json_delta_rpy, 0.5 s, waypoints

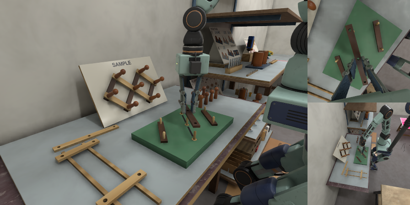R 323 191 832, 0 0 -100, -70 -72 0, 21. Base. Camera 25 705 1073, 63 -69 -36, -74 -67 0

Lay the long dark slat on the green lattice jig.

{"arm": {"position": {"x": 0.3, "y": -1.1, "z": -15.6}, "rotation": {"roll": 0.1, "pitch": -0.1, "yaw": -0.5}, "grip": 0.00}}
